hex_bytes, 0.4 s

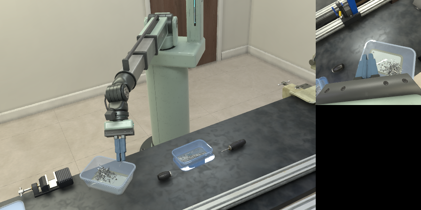R -173 688 816, 3 74 -67, -100 0 -3, 4. Camera 792, -4 52 86, 100 7 0

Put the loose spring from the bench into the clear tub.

6BF8E5AA67DB60284DEEC
